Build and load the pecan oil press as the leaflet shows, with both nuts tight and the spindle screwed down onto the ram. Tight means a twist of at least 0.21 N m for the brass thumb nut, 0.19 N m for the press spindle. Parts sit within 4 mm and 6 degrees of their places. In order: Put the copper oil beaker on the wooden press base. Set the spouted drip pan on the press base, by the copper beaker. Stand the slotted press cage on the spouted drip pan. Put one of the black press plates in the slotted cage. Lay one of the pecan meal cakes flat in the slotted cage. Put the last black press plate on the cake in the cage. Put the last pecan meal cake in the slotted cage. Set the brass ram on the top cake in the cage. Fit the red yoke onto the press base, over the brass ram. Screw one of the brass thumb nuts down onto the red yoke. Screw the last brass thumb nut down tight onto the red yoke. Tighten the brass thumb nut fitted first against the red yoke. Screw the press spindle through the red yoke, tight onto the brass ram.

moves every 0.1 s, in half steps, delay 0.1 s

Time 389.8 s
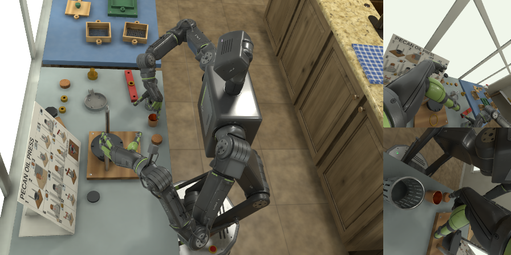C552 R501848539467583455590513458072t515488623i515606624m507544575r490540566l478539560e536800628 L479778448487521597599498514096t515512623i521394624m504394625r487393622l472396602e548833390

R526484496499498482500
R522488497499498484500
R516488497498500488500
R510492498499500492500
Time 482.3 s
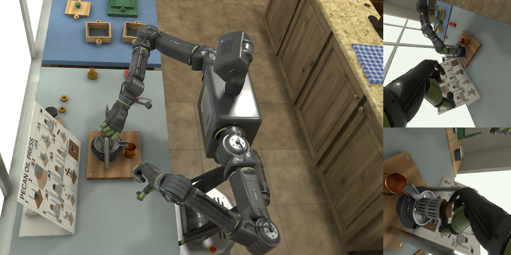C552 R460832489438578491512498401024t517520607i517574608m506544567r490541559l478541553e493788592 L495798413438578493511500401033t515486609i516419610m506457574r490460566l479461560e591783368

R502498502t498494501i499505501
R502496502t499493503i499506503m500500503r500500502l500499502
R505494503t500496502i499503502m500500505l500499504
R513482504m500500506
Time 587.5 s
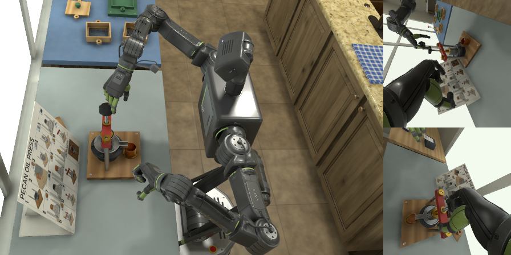C552 R471794493501600500453500412044t515506624i517589625m506544574r490540566l478539560e495761589 L495798412438578493511500401033t515486609i516419610m506457574r490460566l479461560e590784368

R451500510i497507499
R454500528i497501499
R468500540i498496500
R485500545i499492501
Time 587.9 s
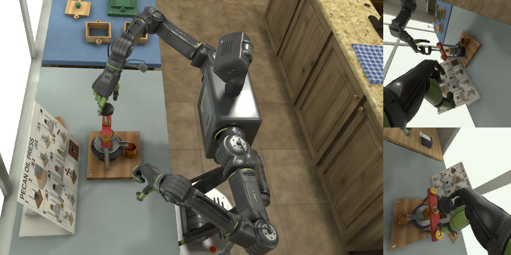C552 R462794496501600500453500412049t515506624i513598624m506544574r490540566l478539560e495763590 L494798413438578493511500401033t515486609i516419610m506457574r490460566l479461560e590784368

R505498542i501490501
R524498535i502488502
R540500520i503487502
R553500504i504487502
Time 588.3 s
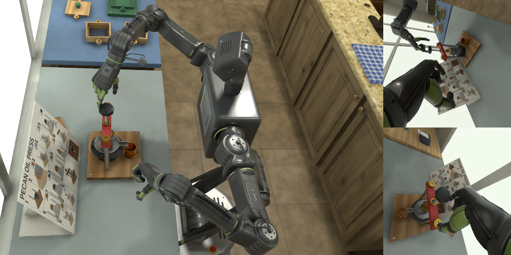C552 R463794504500600499451499413045t515506624i512590625m506544574r490540566l478539560e498764596 L494798413438578493511500401033t515486609i516419610m506457574r490460566l479461560e591784368

R560500482i504491501e504488499
R553502463i504499500
R529502455i503505500
R509502454i502508500
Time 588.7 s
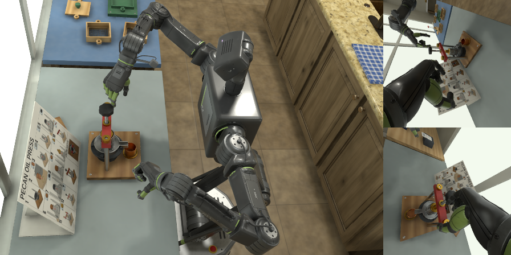C552 R473794499500600500452500412039t515506624i517578625m506544574r490540566l478539560e498761594 L496798413438578493511500401033t515486609i516419610m506457574r490460566l479461560e591784368

R486502466i500509500
R472502478i499507500
R461500496i499507500
R453500512i498506500
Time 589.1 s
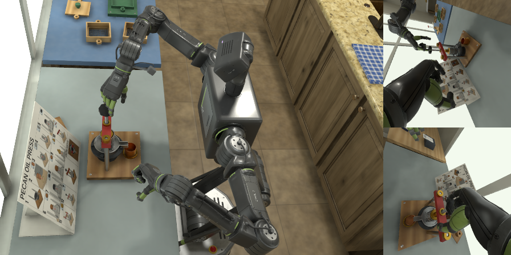C552 R469795492501600500454500411045t515506624i519590626m506544574r490540566l478539560e494762588 L495798412438578493511501401033t515486609i516419610m506457574r490460566l479461560e590784368

R454500528
R464500540i497495500
R483500547i497491501e512502526
R506498548i496488501
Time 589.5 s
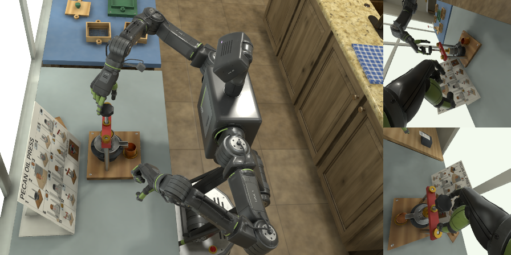C552 R460795498501600499453500412049t515506624i515598624m506544574r490540566l478539560e495764591 L494798412438578493511500401033t515486609i516419610m506457574r490460566l479461560e590784368

R526498538i498486501
R542498524i501486501
R553500504i503488501
R558500482i503493501
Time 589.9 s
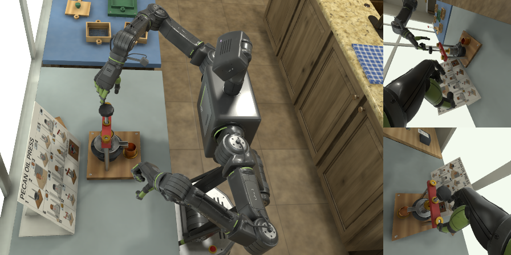C552 R466795504500600499451499413040t515506624i513579625m506544574r490540566l478539560e499764597 L494798414438578493511500401033t515486609i516419610m506457574r490460566l479461560e591784368

R547502466i502501501
R529502457i502506501
R507502458i501509500
R488502465i500511500
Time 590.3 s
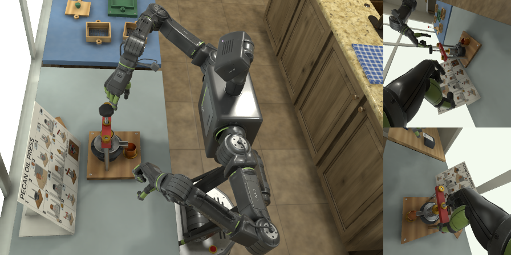C552 R473795496500600500453500412038t515506624i517576626m506544574r490540566l478539560e496762592 L495798412438578493511500401033t515486609i516419610m506457574r490460566l479461560e590784368

R472500478i499513499e487494470
R458500493i498513499e493496481
R451500512i498510499
R452500528
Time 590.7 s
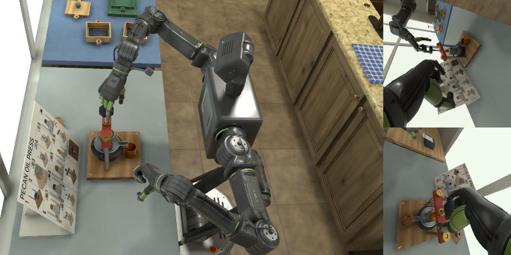C552 R466796492501600500454500411047t515506624i518595625m506544574r490540566l478539560e494762588 L495798412438578493511501401033t515486609i516419610m506457574r490460566l479461560e590784368

R464498542i497497500
R483500547i497493501
R505500546i497490501
R524498537i499488501
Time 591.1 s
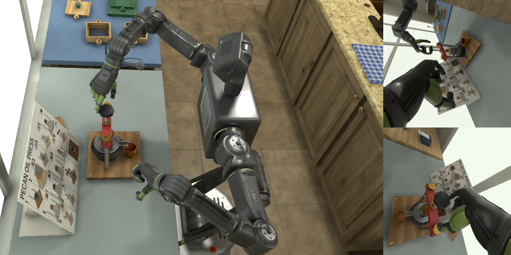C552 R461796501501600499452500412049t515506624i512597624m506544574r490540566l478539560e496764593 L494798413438578493511500401033t515486609i516419610m506457574r490460566l479461560e590784368

R540498522i501487502
R554498506i503487502
R560500482i503492501
R553502465i503500500
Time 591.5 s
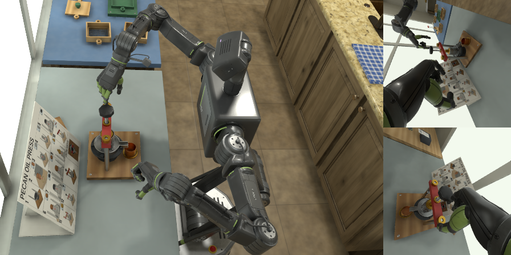C552 R469796504500600499451499413039t515506624i513578625m506544574r490540566l478539560e499764597 L495798414438578493511500401033t515486609i516419610m506457574r490460566l479461560e590784368

R531502456i502505500
R509502456i502509500e484486466
R486502464i501510500e484488466
R472500476i500511500
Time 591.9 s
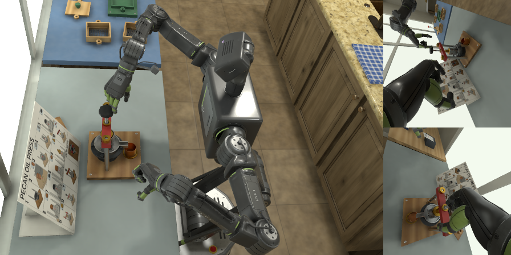C552 R473796494501600500453500412040t515506624i518580626m506544574r490540566l478539560e496762591 L495798412438578493511501401033t515486609i516419610m506457574r490460566l479461560e590784368

R459500494i498511500
R455500509i498508500
R468500513i496502499
Ri497497500
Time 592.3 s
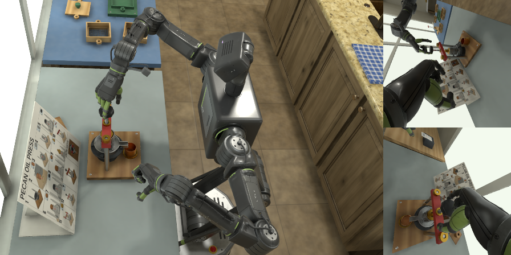C552 R465797493501600500453500412048t515506624i517595625m506544574r490540566l478539560e494763588 L495798412438578493511500401033t515486609i516419610m506457574r490460566l479461560e590784368

Ri497494500
Ri498492501
Ri498490501
R499498508i499489501
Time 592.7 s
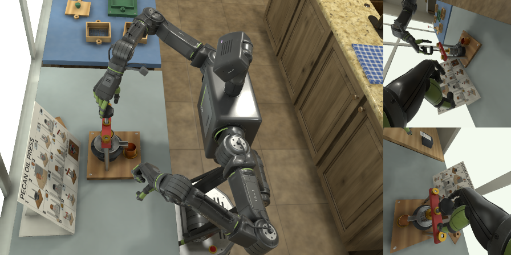C552 R464797493501600500453500412048t515506624i515595625m506544574r490540566l478539560e494763588 L495798412438578493511500401033t515486609i516419610m506457574r490460566l479461560e590784368

R489498522i499488501
R479498536i499487500
R485498545i500485500
R501498546i502484501
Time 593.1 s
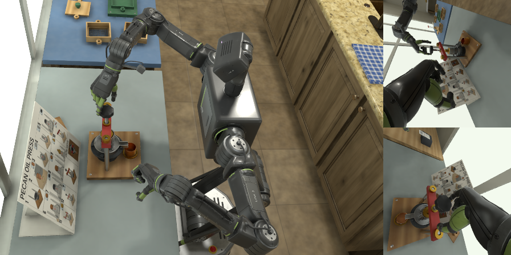C552 R460797498501600500452500412046t515506624i512592624m506544574r490540566l478539560e495765591 L494798412438578493511500401033t515486609i516419610m506457574r490460566l479461560e590784368

R522498539i503486501
R539498526i503489501
R548498508i503493500e513492516
R549500492i503499500
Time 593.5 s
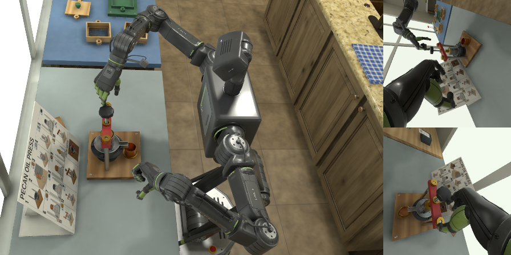C552 R466797504500600499452500412038t515506624i514576625m506544574r490540566l478539560e498765597 L495798413438578493511500401033t515486609i516419610m506457574r490460566l479461560e591784368

R543500479i502504501
R533502468i502508501
R520502462i501511501
R504502463i500513500
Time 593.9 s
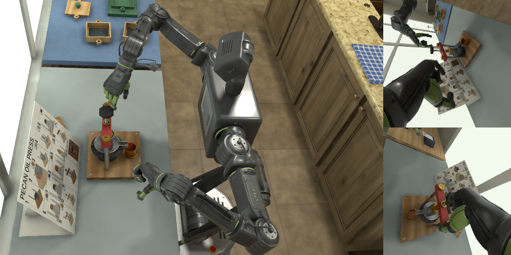C552 R473797498500600500453500412038t515506624i517576626m506544574r490540566l478539560e497763594 L495798413438578493511500401033t515486609i516419610m506457574r490460566l479461560e590784368

R487500470i499514500
R471500480i499513499
R459498496i498511499
R455500509i498507499
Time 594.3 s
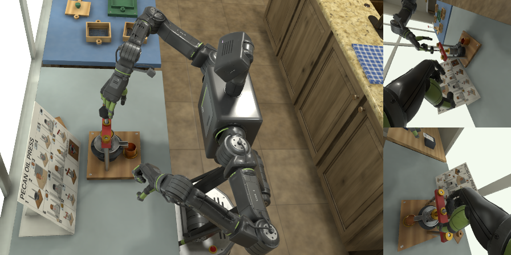C552 R468797492501600500453500412046t515506624i518593625m506544574r490540566l478539560e494763588 L495798412438578493511501401033t515486609i516419610m506457574r490460566l479461560e590784368

R472500513i498501500
R491498509i497496500
Ri497494500
Ri497492500
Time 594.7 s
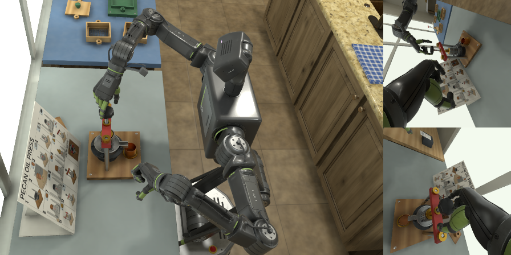C552 R464798493501600500453500412048t515506624i515596624m506544574r490540566l478539560e494764588 L494798413438578493511500401033t515486609i516419610m506457574r490460566l479461560e590784368

Ri498490501
R499496508i499489501
R489496522i500488501
R479498536i500487501e509500517
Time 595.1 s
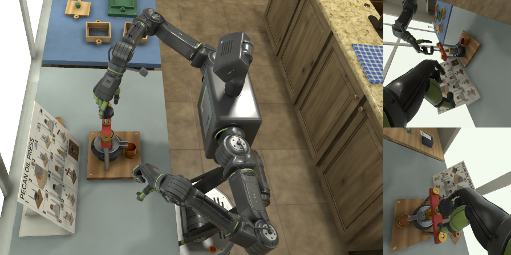C552 R463797494501600500453500412048t515506624i514595624m506544574r490540566l478539560e494764589 L495798412438578493511501401033t515486609i516419610m506457574r490460566l479461560e590784368

R487498545i500485501
R501498546i501483501
R522498537i503484501
R533498527
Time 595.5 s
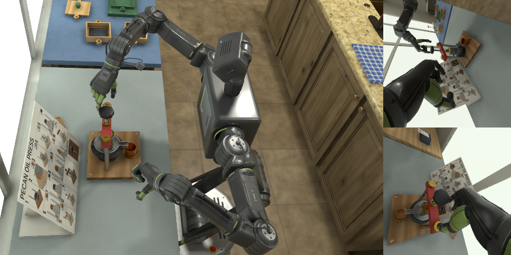C552 R461798502500600499452500412042t515506624i513584625m506544574r490540566l478539560e497765595 L494798413438578493511500401033t515486609i516419610m506457574r490460566l479461560e590784368

R516498524i503492500
R489498520i503499500
R468498493i501506500
R463498459i499509500
